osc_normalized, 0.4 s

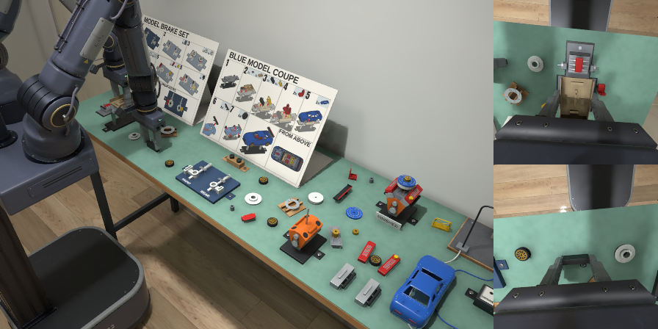R 335 -208 27, 0 0 -100, 0 100 0, 52. L 378 1 89, 0 0 -100, 0 100 0, 56. Base. Camera -285 -1182 807, 58 53 -62, 67 -74 1

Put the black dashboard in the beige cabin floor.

[0.000, 0.000, 0.000, 0.000, 0.000, 0.000, 0.25, -0.001, 0.002, -0.005, 0.000, 0.000, 0.000, -0.20, 0.000, 0.000, 0.000]
